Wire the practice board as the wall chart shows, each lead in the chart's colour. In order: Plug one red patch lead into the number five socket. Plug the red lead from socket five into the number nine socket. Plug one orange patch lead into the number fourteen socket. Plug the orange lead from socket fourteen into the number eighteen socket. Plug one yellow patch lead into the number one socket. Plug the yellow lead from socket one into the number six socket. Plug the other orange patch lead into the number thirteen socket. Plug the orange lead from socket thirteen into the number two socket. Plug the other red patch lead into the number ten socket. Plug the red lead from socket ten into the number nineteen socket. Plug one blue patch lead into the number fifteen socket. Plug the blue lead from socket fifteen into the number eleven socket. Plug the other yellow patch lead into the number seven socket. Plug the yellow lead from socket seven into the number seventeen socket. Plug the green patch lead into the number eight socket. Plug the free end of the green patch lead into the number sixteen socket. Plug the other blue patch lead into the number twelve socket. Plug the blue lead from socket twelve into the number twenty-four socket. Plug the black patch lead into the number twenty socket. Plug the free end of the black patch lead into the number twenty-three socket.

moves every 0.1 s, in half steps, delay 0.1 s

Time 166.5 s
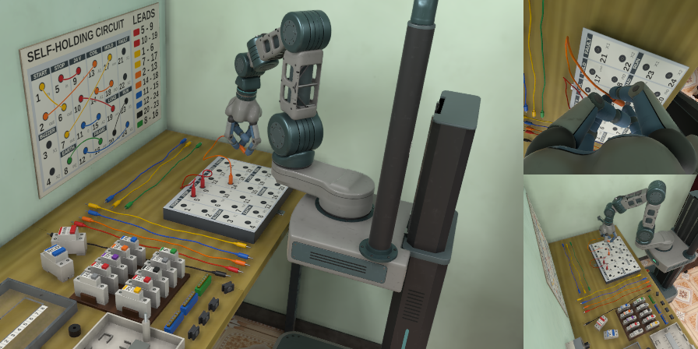C528 R492691658488598513566518427000t500528621i510500656m500544657r490500656e531588597

R496500507520500518500e500502454
R495502505520500518500e487502455
R495500505520500518500e470500457
R494502507522500518500
R494506507525500521500
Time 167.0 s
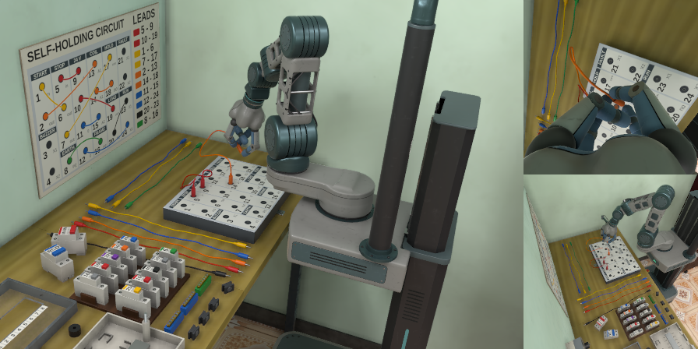C528 R490692660472591531561542433000t500528621i510500656m500544657r490500656e526588586

R496508507527500524500
R498518508523502521500
R498542508515502514500
R500560506509502506500e503520559
R499558504e501522552
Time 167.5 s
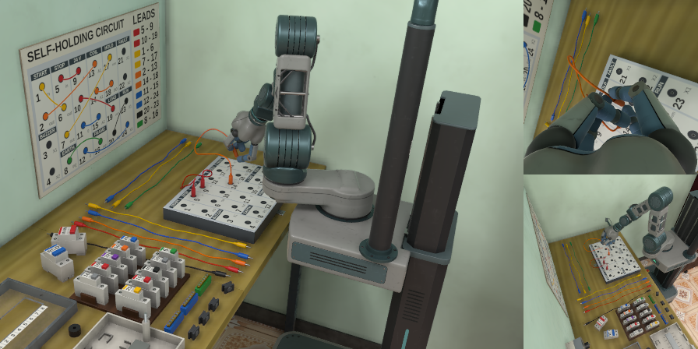C528 R489700663459579545553561441000t500528621i510500656m500544657r490500656e523590593

R498546499e500522539
R499534502500500500500e501518527
R504522501e504516518
R503512497e502510507
R503506495e502506499
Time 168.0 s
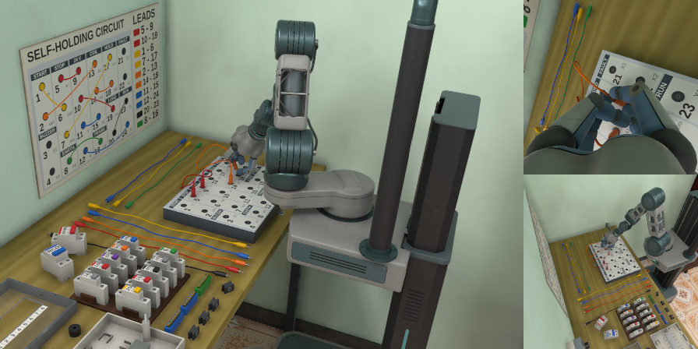C528 R489708663459579546553562441000t500528621i510500656m500544657r490500656e524594599

R505504495e503504495
R506502493e504502493
R506502493e504502493
R506502493501500502500e508504494
R506498493505500505500e512506493
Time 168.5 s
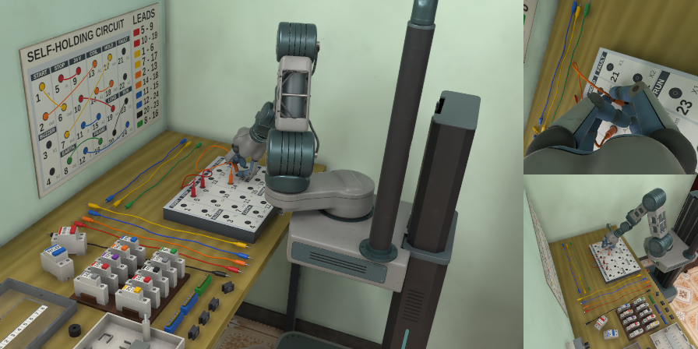C528 R490708661458578546552562442000t500528621i510500656m500544657r490500656e525595598

R509498490509500506500e516506494
R510498486510500509500e521510497
R512498485511500511500e528510497
R514498485510500509500e527512499
R512500487503500503500e515504490
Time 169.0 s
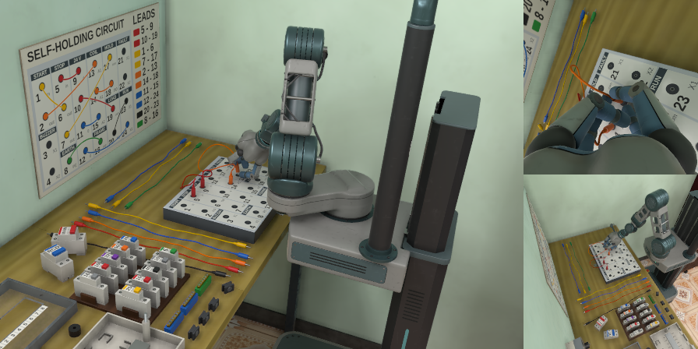C528 R493707658452570553547571448000t500528621i510500656m500544657r490500656e531598597

R509502490493500494500e497494479
R506502493483498485500
R501500498473498476500
R497500505470500471500
R497502505472502472500
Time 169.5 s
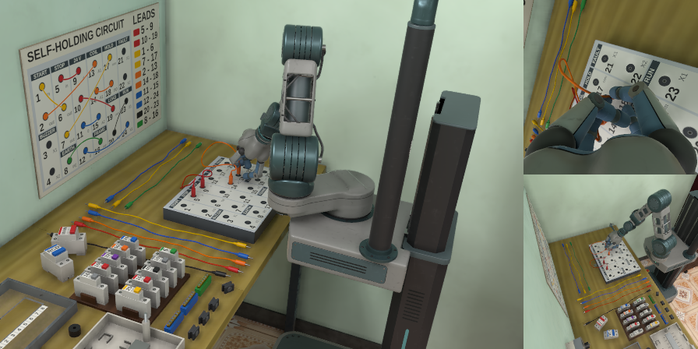C528 R494708657463584540556554438000t500528621i510500656m500544657r490500656e525594591

R497506503478502480500
R499512502488500491500
R500516500
R502516499
hold
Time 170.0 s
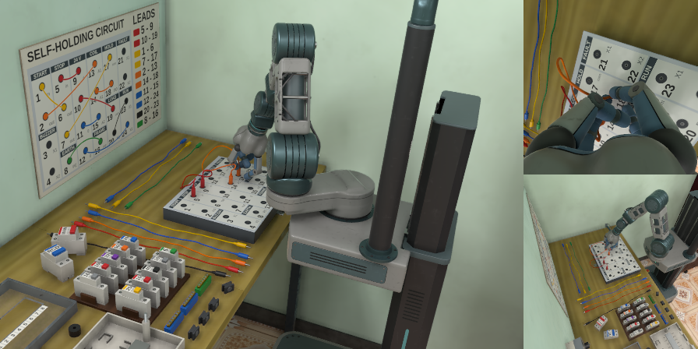C528 R494709657471590531560543433000t500528621i510500656m500544657r490500656e522594593

R502512499m500497500
hold
hold
R501502498
R501496498
R501496498
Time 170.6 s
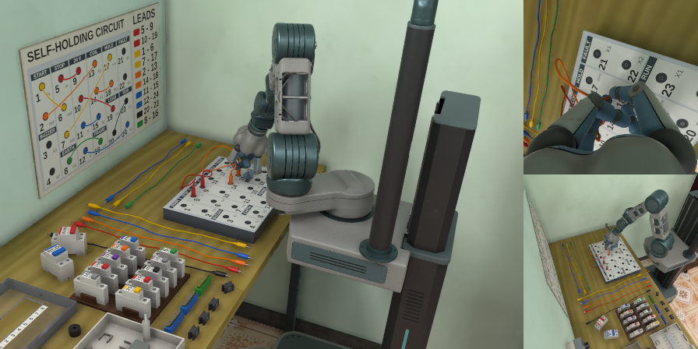C528 R494709657471591531560542432000t500528621i510500656m500541657r490500656e522594593

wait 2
Ri508500500m500504500r492500500
hold
Ri508500500r492500500
Ri508500499m500502500r492500499
Ri505500501r495500501
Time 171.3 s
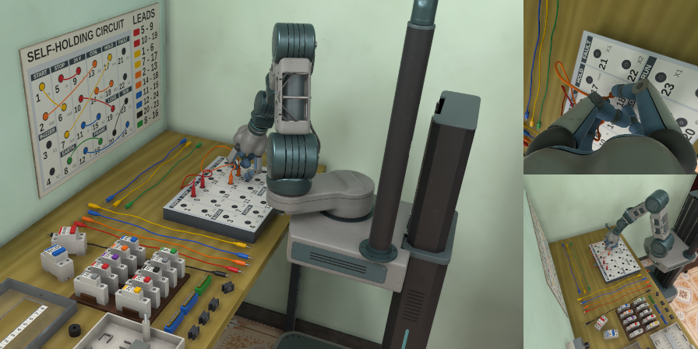C528 R494709657471591531560542432000t500528621i517500656m500544657r483500656e522594592

Ri503500501r497500501
Rr500500502
Ri499500501
Ri499500501
hold
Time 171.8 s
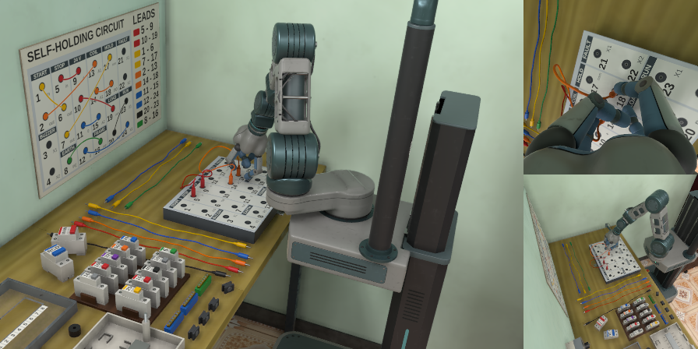C528 R494709657471591531560542433000t500528621i520500657m500545657r480500657e522594592

hold
R499482502495500495500
R499460504489500489500
R497434503482492483500
R493420502479482478500
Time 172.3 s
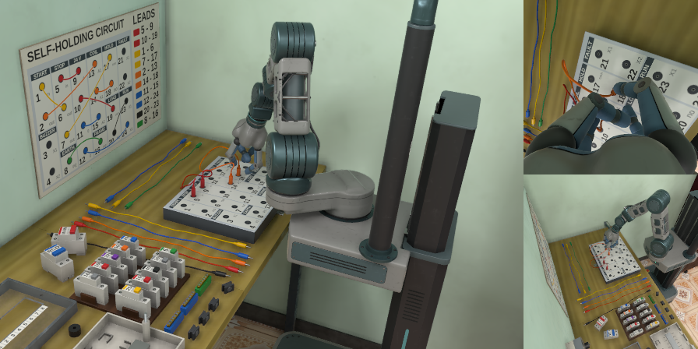C528 R494701657477594524565533431000t500528621i520500658m500545657r480500658e521592589

R491422502481466478500
R487438501483450479500
R484456498488436482500
R479470494491428485500
R474482489495424488500
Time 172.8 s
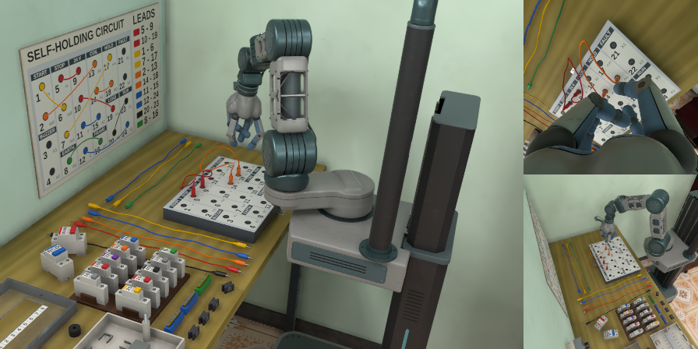C528 R490686656489599504594512467000t500528621i520500658m500545657r480500658e518591591

R468492487497424489500
R465498484498424491500
R463500482500424492500
R463500482502424494500
R463500482503424495500e481510493
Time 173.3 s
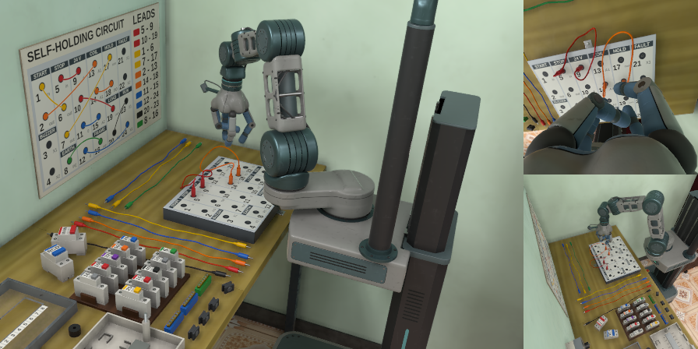C528 R482685652497600499593503536000t500528621i520500658m500545657r480500658e513593593

R463500482503424495500
R463498482503426497500
R463500484501426498500
R463500484500424500500
R463500482500424500500
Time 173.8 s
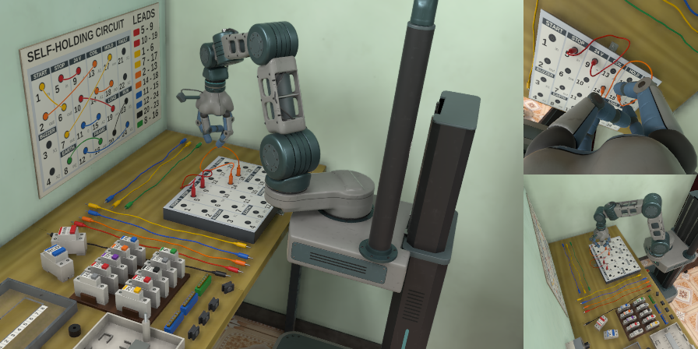C528 R472685647500600500549500587000t500528621i520500658m500545657r480500658e509594591

R465500483500424500500
R465500483500424500500
R465500483499424502500
R465500483499424502500
R465500483500424500500
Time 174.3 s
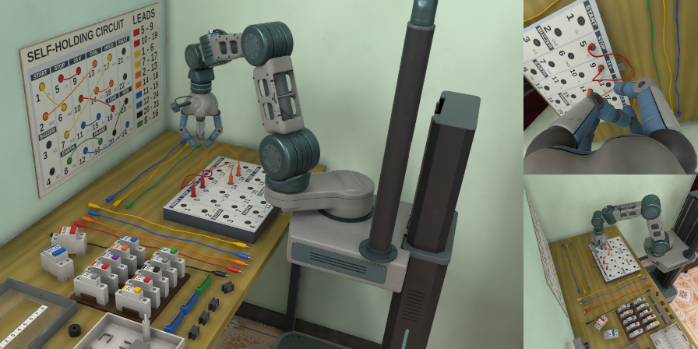C528 R462685642500600500481500598000t500528621i520500658m500545657r480500658e506594591

R463500482500424500500
R463500482500424500500e483508495
R463500482500426500500
R463500482500426500500
R463500484500424500500
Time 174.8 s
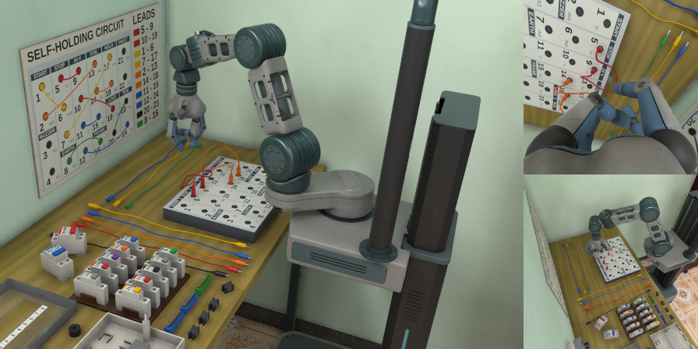C528 R452685637500600500422500563000t500528621i520500658m500545657r480500658e502596590

R465500484500424500500
R465500483499424502500
R463500482499424502500
R463500482500424500500
R462500480500424500500
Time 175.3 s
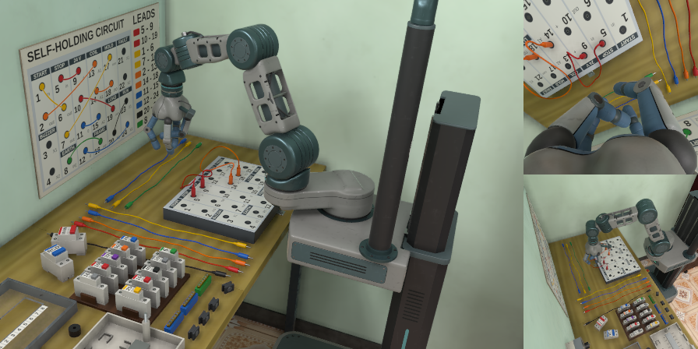C528 R443685633500600500400500497000t500528621i520500658m500545657r480500658e497597591

R460500479500424500500
R458500480500424500500
R452500477500426500500
R445500473499428502500e469518498
R433502466499432502500
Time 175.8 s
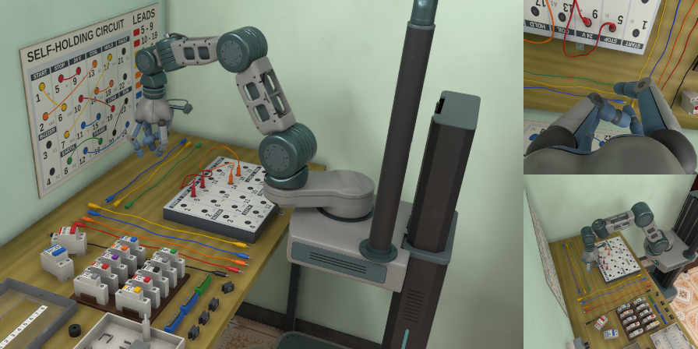C528 R431685627500600500425500434000t500528621i520500658m500545657r480500658e491600592

R421510461500438500500
R414530458500450500500
R414552458499460502500
R429574465501472502500
R447586474501480502500
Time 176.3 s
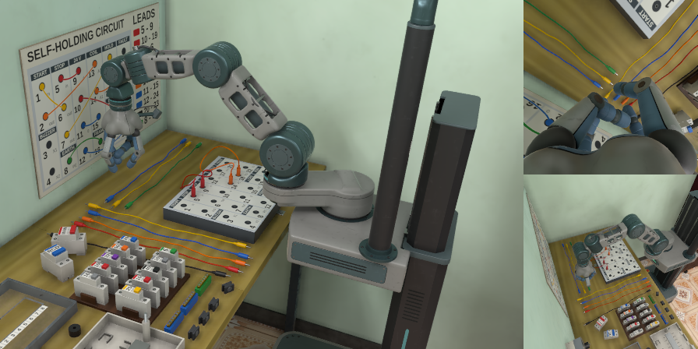C528 R409695616501600500460500408000t500528621i520500658m500545657r480500658e475612593

R467572485499488502500
R483550493
R494524498499500502500
hold
R500500500
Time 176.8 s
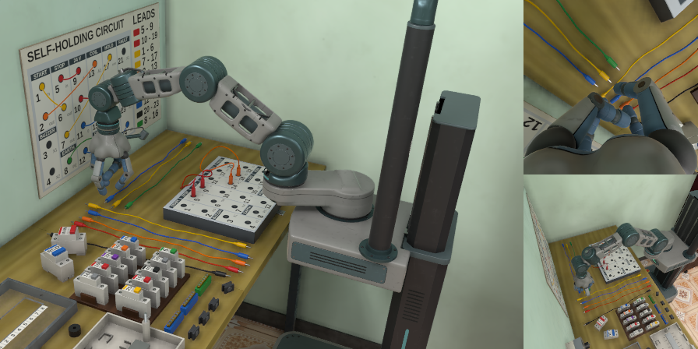C528 R405707614500600500465500406000t500528621i520500658m500545657r480500658e470619593

hold
hold
hold
Ri496500500r504500500
hold
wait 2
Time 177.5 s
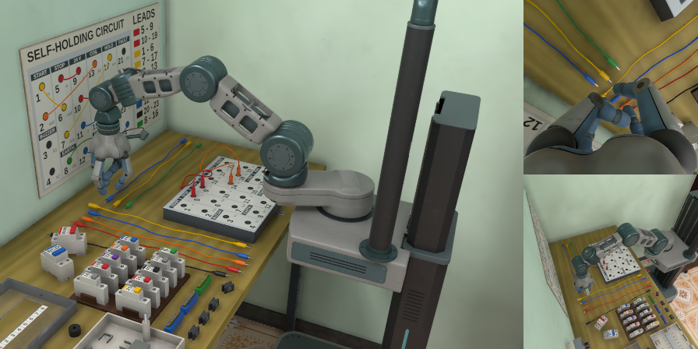C528 R405707614500600500465500406000t500528621i517500658m500545657r483500658e470619593

hold
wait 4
R503510513504500499500
R507520527507500498500
R511532538509502496500
R512540542511502497500
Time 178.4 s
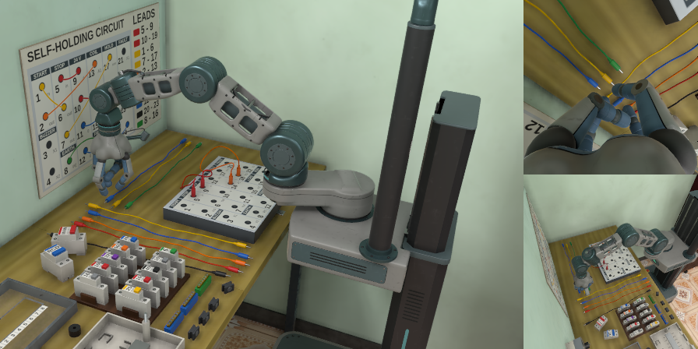C528 R406709618501600503465503406000t500528621i516500658m500545657r484500657e469621594

R508542531509500496500
R504538516
R501534504
R500530500
R501524498
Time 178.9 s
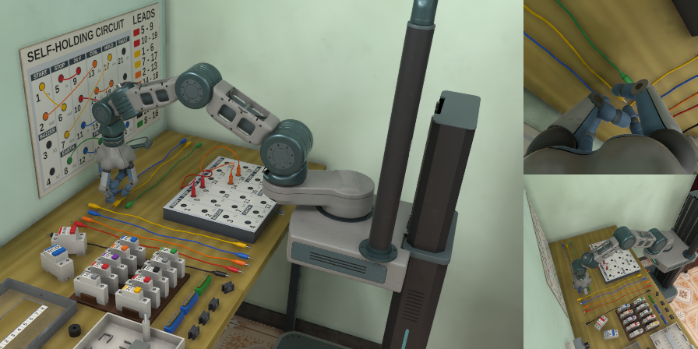C528 R407720623503600508465508407000t500528621i516500658m500545657r484500657e466625596

R500518500
R500512500
R500506500
R500504500m500500501
hold
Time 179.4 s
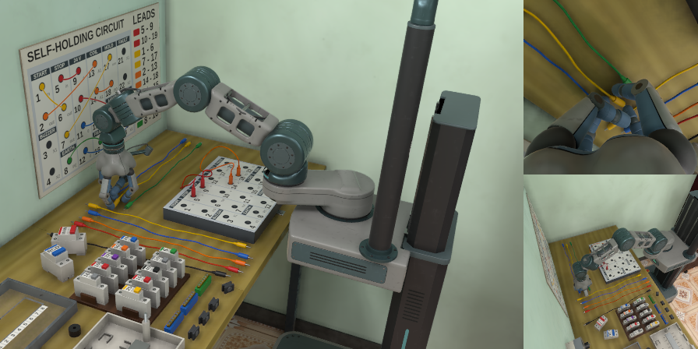C528 R407723623503600508465508407000t500528621i516500658m500545657r484500657e466627596

hold
Ri485500494m500495500r515500494
Rm500492500
R500502500502502501500m500489499
Ri485500492m500487498r515500492
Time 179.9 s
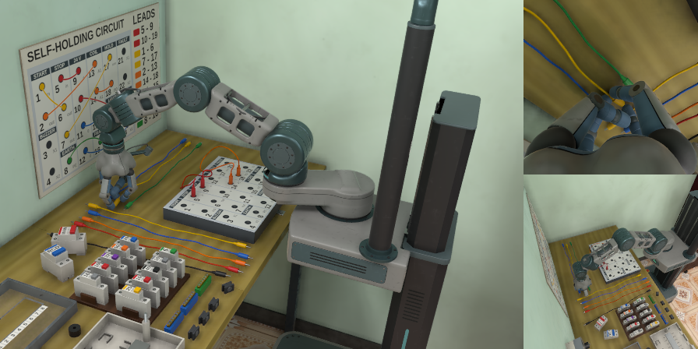C528 R407723623503600508464508407000t500528621i510500656m500543658r489500656e466627596

Ri484500491m500486497r516500492
Rm500484496
Rm500484495
hold
Rr515500491
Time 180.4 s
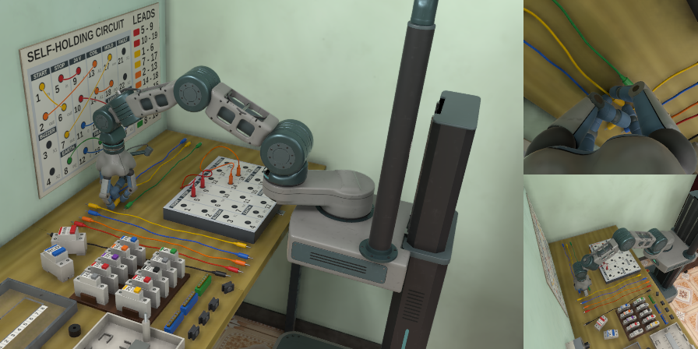C528 R407723623503600508464509407000t500528621i510500656m500543658r490500657e466627595

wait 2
R502486501
R505464497500500500500
R509432488e519462482
R518408480498502499500e529450475
R522392473498504499500
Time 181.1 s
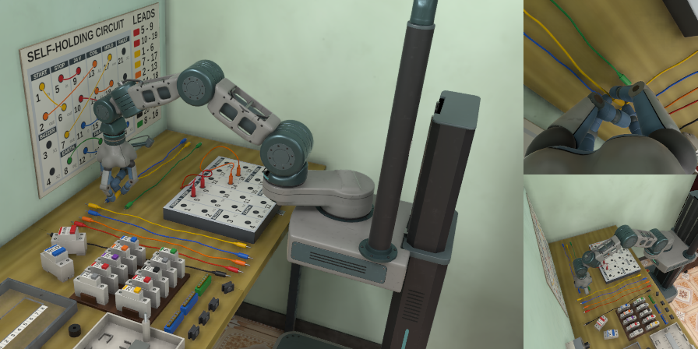C528 R409710621502600508463508407000t500528621i510500656m500543658r490500657e470619592

R530390466498506499500
R539404454498506499500
R547424440498508499500
R559454425498514499500
R570478415496520499500
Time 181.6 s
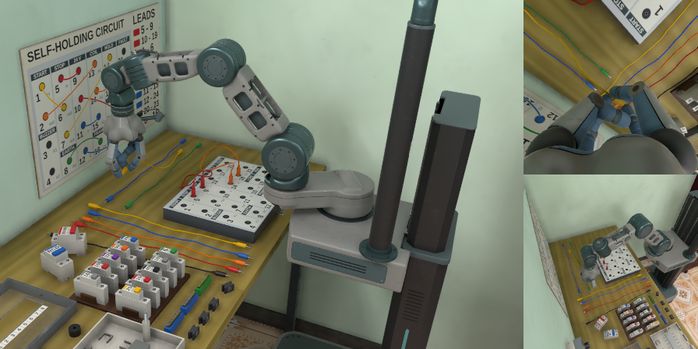C528 R420688607502600506456506410000t500528621i510500656m500543658r490500657e484603581

R577492407496528499500
R578498403498536499500
R578500401498542499500
R578500403498546499500e569476436
R577500405498548499500e570482438
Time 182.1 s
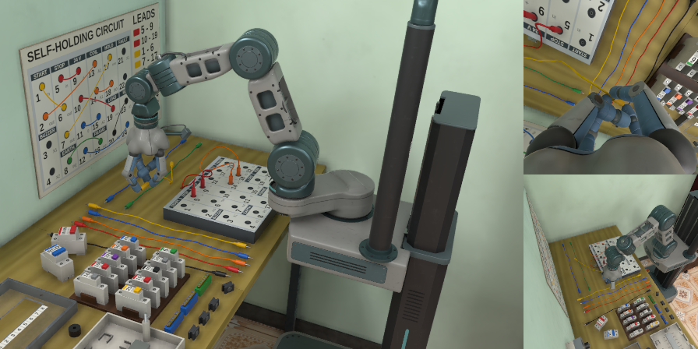C528 R440688582502600503429504430000t500528621i510500656m500543658r490500657e503593565

R576500410498548499500e570484446
R564500445498550501500e559486464
R549500488498550501500
R529500541498548499500
R510500586498548499500
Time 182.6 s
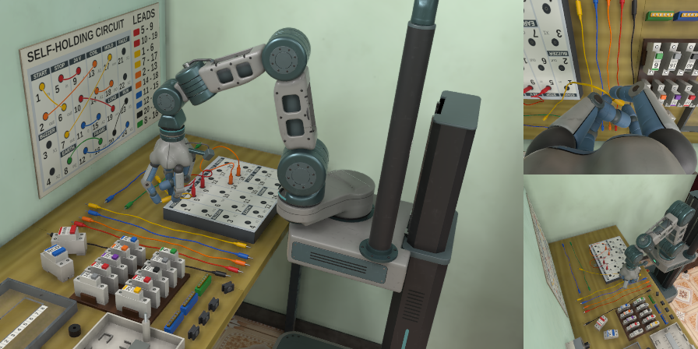C528 R455688572501600501405502468000t500528621i510500656m500543658r490500657e517590557

R503500615498548501500
R500500624499548502500
R498506615499546502500
R498514601500542500500
R499518572502530501500
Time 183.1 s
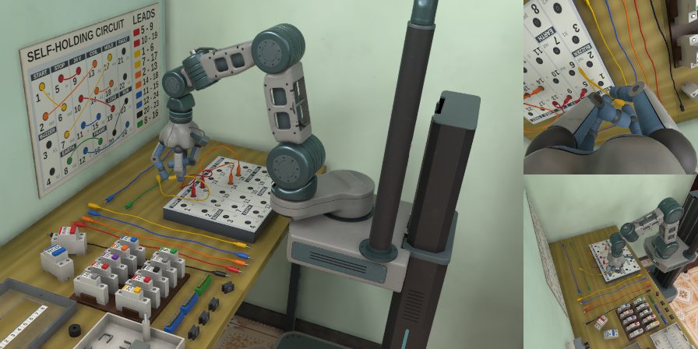C528 R455689602501600499401501510000t500528621i510500656m500543658r490500657e511591571

R500516546501520502500
R501510519
hold
hold
hold
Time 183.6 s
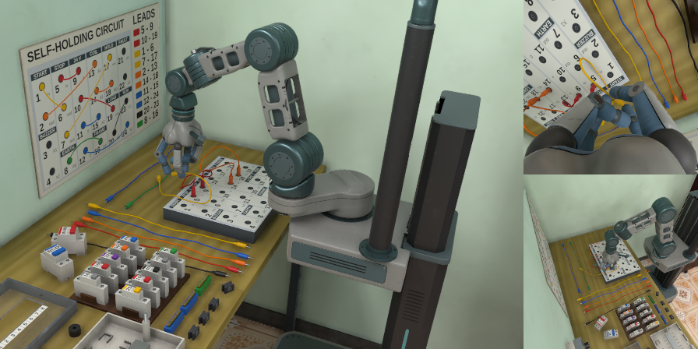C528 R455691608500600500402500519000t500528621i510500656m500543658r490500657e509591574

hold
hold
R502500499496502482500
R509500498493502465500
R510502501491500448500
R515502498489498439500
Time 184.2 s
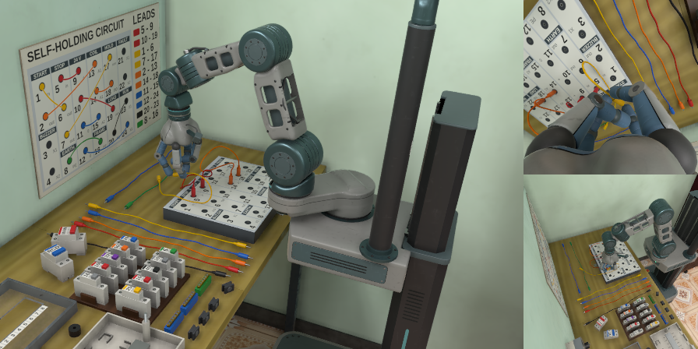C528 R457691607516599497403517519000t500528621i510500656m500543658r490500657e499595578

R512506495490500446500
R510508494491500456500m500515503e415548533
R512508495492500461500m500520504
R510528494495500472500m500520504
R508554500498500483500m500513502
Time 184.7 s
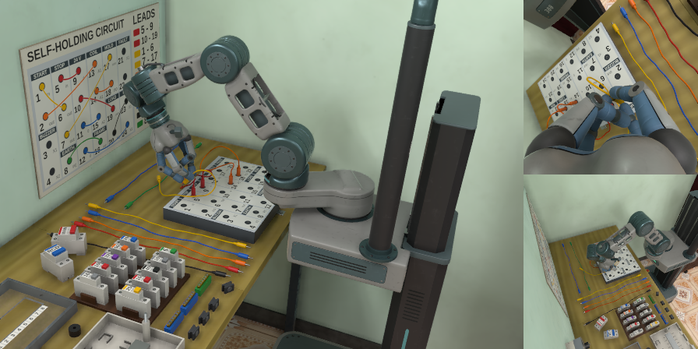C528 R461693606556582489419557516000t500528621i510500656m500545658r490500657e478607588

R509560498498500491500m500498500
R505554497m500492499
R502542501
R499530502
R498518501
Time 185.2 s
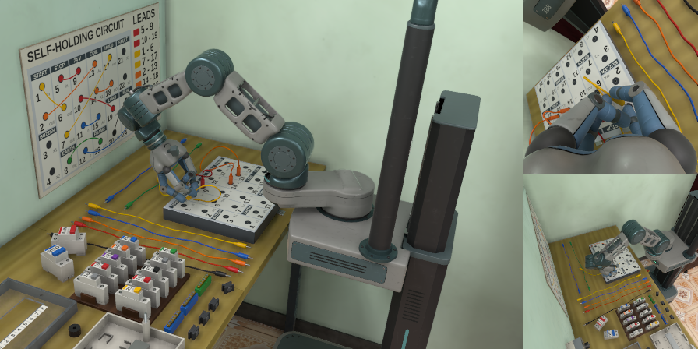C528 R463706606561578488423562515000t500528621i510500656m500544658r490500657e473614588

R498510501
R496506501
R491504502
R489502503m500497499
R491502502m500495498
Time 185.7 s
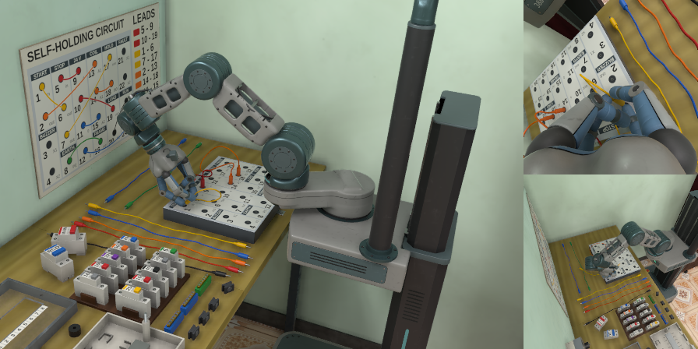C528 R461708606561579488423562515000t500528621i510500656m500543658r490500657e472616588

R491500502499500498500
R491498502500500494500m500499500
R484498506497500487500
R480498505496500484500m500502501
R480500505496500484500
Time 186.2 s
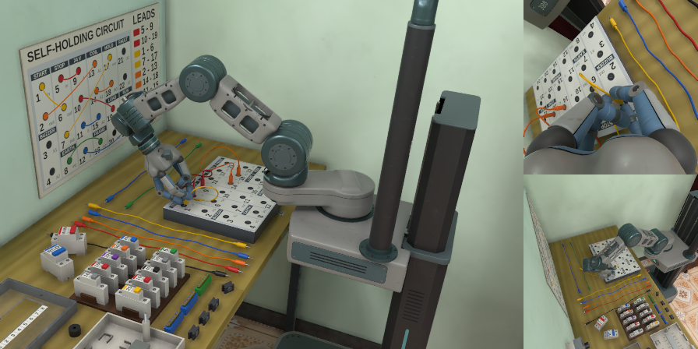C528 R458708606566574487427567514000t500528621i510500656m500540657r490500657e467621593

R484500504499500489500
R486500505500500500500
R486500505501500513500
R485500500501500519500e487496447
R497500497503500519500e492504436
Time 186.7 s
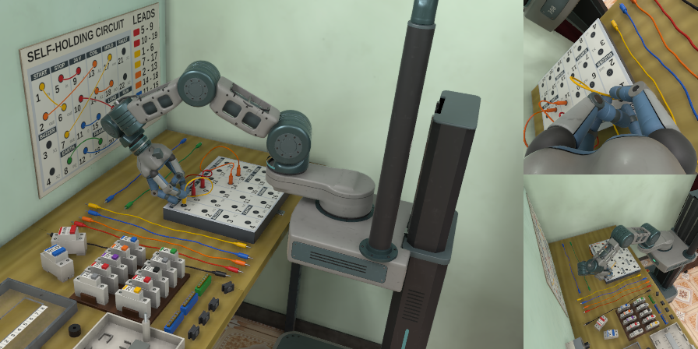C528 R454707608566574487427567514000t500528621i510500656m500541657r490500657e465624594

R504500499505500520500
R507500498507500519500
R505500497507498520500
R504504499506498524500
R506506500505498526500e553526450
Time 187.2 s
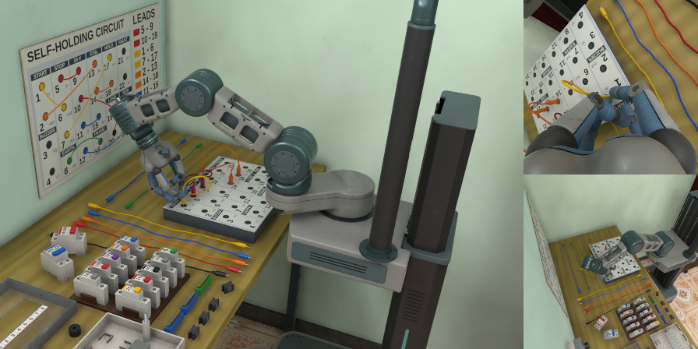C528 R454707607551586489416552516000t500528621i510500656m500541657r490500657e472625579

R508510500506500518500
R506516502
R502520501
R500518500
hold
